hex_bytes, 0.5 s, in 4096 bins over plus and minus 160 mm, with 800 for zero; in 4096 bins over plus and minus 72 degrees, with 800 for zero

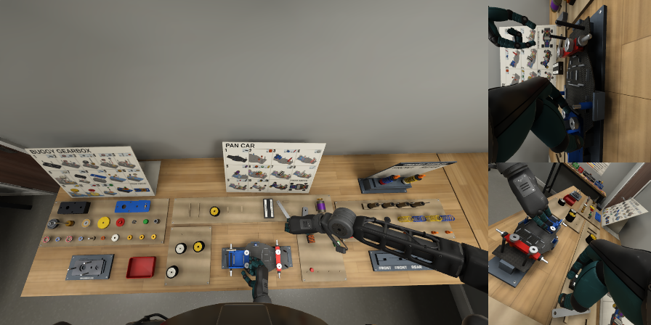R 205 776 7, 0 100 0, -100 0 -1, 17, tips 15 25 124, 15 70 125, 7 44 74, -10 40 66. L 15 837 -140, -62 71 33, -50 -4 -86, 29, tips 16 -17 124, 15 -77 125, 6 -43 70, -10 -40 63. Base. Head 0 69. Camera 887, 0 93 36, 100 0 0

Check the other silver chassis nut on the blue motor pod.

800800800800800800D1C8008008008008008008008008008008008007B88037B7800800800B6A80080080080080080080080281580080380F800800800800800
